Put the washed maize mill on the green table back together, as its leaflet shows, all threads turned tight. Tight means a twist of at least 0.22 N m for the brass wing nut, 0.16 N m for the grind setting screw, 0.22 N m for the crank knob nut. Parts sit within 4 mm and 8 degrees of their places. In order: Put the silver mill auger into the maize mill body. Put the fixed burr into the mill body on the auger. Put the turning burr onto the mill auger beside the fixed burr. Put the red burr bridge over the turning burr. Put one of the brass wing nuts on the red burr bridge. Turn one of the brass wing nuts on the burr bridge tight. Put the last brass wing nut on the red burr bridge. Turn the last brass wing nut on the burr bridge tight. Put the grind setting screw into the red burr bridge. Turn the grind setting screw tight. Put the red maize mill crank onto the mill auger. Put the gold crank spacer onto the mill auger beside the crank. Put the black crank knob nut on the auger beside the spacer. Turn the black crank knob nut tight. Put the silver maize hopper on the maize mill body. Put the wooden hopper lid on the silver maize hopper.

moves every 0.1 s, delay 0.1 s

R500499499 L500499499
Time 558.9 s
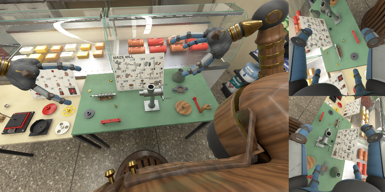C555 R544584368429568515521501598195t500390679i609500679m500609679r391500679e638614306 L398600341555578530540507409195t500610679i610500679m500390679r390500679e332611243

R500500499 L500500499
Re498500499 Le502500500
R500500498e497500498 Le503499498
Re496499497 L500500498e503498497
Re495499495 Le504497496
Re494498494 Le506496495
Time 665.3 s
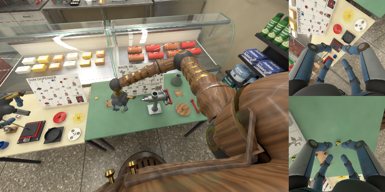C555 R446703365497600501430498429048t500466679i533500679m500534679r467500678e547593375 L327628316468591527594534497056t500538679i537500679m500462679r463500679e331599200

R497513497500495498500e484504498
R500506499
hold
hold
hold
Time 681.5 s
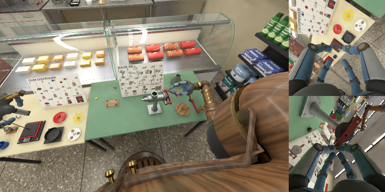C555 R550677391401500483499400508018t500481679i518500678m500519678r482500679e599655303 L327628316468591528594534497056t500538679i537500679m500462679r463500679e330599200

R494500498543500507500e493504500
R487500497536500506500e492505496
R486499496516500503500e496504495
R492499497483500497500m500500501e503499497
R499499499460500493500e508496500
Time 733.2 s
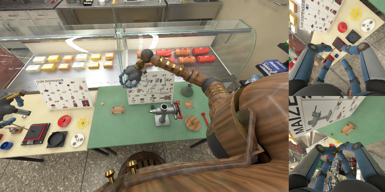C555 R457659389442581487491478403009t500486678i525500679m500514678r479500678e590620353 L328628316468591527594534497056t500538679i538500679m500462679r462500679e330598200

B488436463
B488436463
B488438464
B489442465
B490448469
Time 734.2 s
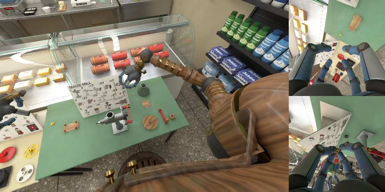C555 R455659389442580487491478403009t500486678i524500678m500514678r479500678e588620353 L326628316467591527594535497056t500538679i538500679m500462679r462500679e328599200

hold
hold
hold
hold
hold
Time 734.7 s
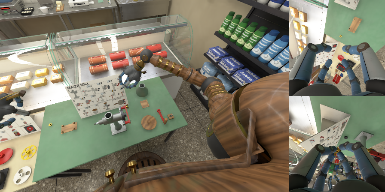C555 R456659389442581487491478403009t500486678i524500678m500514678r479500678e590620353 L327629316468591527594534497056t500538679i538500679m500462679r462500679e331599200

hold
hold
hold
R503500495499499501500t501508496i484502492
R508501490498499503500
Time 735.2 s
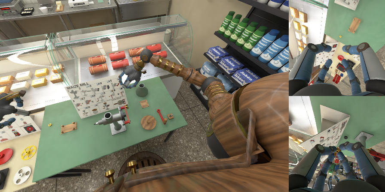C555 R456659389442581487491478403009t500486678i524500678m500514678r479500678e589620353 L327628316468591527594534497056t500538679i538500679m500462679r462500679e330599200

R514504482496498505500
R519506475493496507500
R522509468491495509500
R525511464490495511500e519529460
R525512462490495513500e518531454
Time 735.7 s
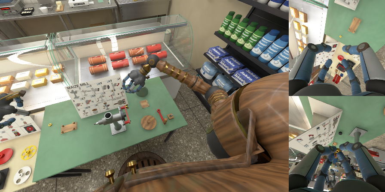C555 R463662378435572477499468405009t500486678i524500678m500514678r479500678e597630341 L327628316468591527594534497056t500538679i538500679m500462679r462500679e330599200

R524512463491496514500e514532450
R522512464491498514500e510532446
R521512464492499514500e506530444
R519512465492499515500e506524447
R517513466492498516500e511512456
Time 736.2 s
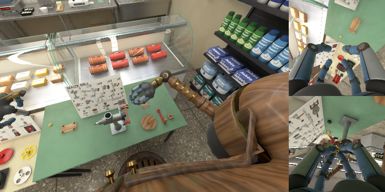C555 R474668357420548464513455411009t500486678i524500678m500514678r479500678e605648311 L327628316468591527594534497056t500538679i538500679m500462679r462500679e330599200

R515513466492498516500e508510459
R513513465492499516500e501512458
R509513464492499516500t501508496i483501491m501486492r511500494e504506466
R504513465492499515500t501508496e508499480
R497511470494499513500t501508496e505498491
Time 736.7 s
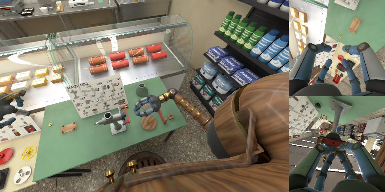C555 R481673338410516459528450418009t500486678i524500678m500514678r479500678e609654286 L327628316468591527594534497056t500538679i538500679m500462679r462500679e330599201

R491508477495499511500t501508496e500500498
R490505484496499507500t501508496e498501503
R492502490498499503500t501508496e499500505
R497501495t501508496e500499504
R501500498500500501500t501508496e500500502
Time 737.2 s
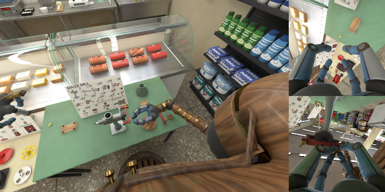C555 R476677327409496458538449423009t500486678i524500678m500514678r479500678e610654284 L327628316468591527594534497056t500538679i538500679m500462679r462500679e330599201

Rt501508495r512501494
Rt501508495
Rt501508496
Rt501508496
Rt501508496
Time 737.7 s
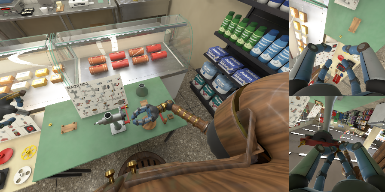C555 R476676327410496458538449423009t500486678i524500678m500514678r479500678e610654284 L327628316468591527594534497056t500538679i538500679m500462679r462500679e330599201

Rt501508496
Rt501508496
Rt501508496i484501492
Rt501508496
R501500499t501508495
Rt501508495
Rt501508495
Rt501508496i484501491
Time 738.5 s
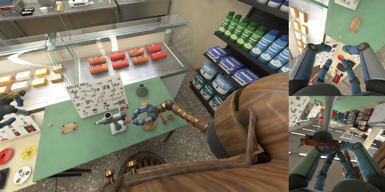C555 R476677327410496458538449423009t500486678i524500678m500514678r479500678e610654284 L327628316468591527594534497056t500538679i538500679m500462679r462500679e330599201

Rt501508496
R501499500500499501500t501508496
R501499500499498502500t501508496i485501492
R499499500499498502500t501508496
R497499499t501508496
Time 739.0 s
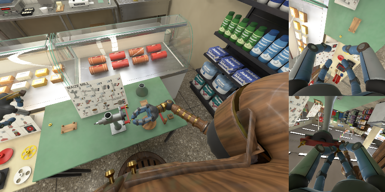C555 R476677327410494456540449424009t500486678i524500678m500514678r479500678e609654285 L327628316468591527594534497056t500538679i538500679m500462679r462500679e330599201

R496499498500499501500t501508496
R497500497t501508496
R497500497t501508496
R497499498t501508495
R498499498496500498500t501508495
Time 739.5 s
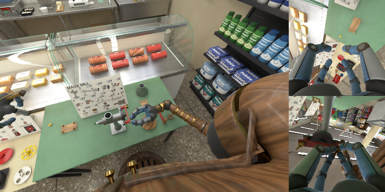C555 R474676326411493455542449425009t500486678i524500678m500515678r479500678e607656285 L327628316468591527594534497056t500538679i538500679m500462679r462500679e330599201

R499500499489500496500t501508495
R500501499477500492500t501508496
R500501498461501486500t501507496e511490508
R500501498452501483500t501507496i484502492r512499494
R500501498449500482500t501507496i485502492e517485512
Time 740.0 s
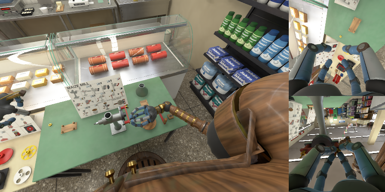C555 R473677326410489459533421448009t500486678i524499678m500515679r479501678e610654287 L327628316468591527594534497056t500538679i538500679m500462679r462500679e330599201

R500501498448500482500t501507496r511498494
R500501498449500481500t501507496i485503492e520479517
R501501498449500481500t501507496e521475521
R501501497449500482500t501507496e519473523
R501500497450501482500t501507496m501485491
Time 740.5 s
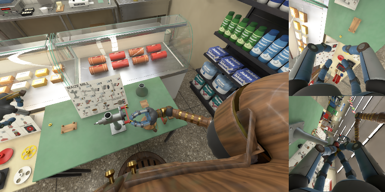C555 R473677326405488471500409541009t500486677i524500678m500515679r479501678e620643295 L327628317468591527594534497056t500538679i538500679m500462679r462500679e329599201

R501500497452501482500t501507497r511498495e515472528
R501500497454500483500t501507497e511475526
R501500498456500484500t501507497e508481517
R500499498457500485500t502507496e506485513
R500499498458500485500t502507496i484503492r510498495
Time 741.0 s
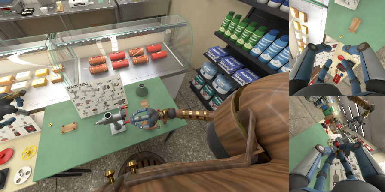C555 R473677325402498479480480596009t500486678i525500678m501515678r480501678e628629307 L327628316468591527594534497056t500538679i538500679m500462679r462500679e329599201

R500499498459500485500t502507496
R500499498460500485500t502507496
R500499498460500485500t502507496
R500499499459500486500t502507496 L501499499
R500499499459500486500t502507496
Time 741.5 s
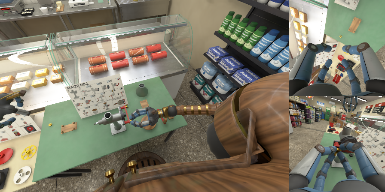C555 R473677325403509477486560579009t500486678i525500678m501514678r480500678e629619318 L327628316468591527594534497056t500538679i538500679m500462679r462500679e329599201

R500498499460500485500t502508496r509500495
R500498499460500485500t502508496
R500499500459500485500t502508496
R500499500459500485500t502508496
R500499500459500485500t502508495i483503491
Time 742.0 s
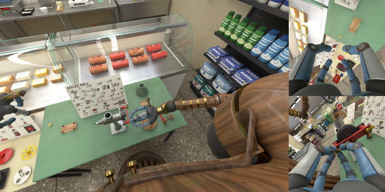C555 R473676325407514467511599512009t500486678i525500678m500514678r480500678e626612328 L327628316468591527594534497056t500538679i538500679m500462679r462500679e329599201

R500499500458500485500t502508495m501486492e491504508
R500500500458500485500t502508495i483503492e491507505
R500500500458500485500t502508496i484502492e491508504
R500500500458500485500t502508496e491510502
R500500500457500485500t502508496e492513499
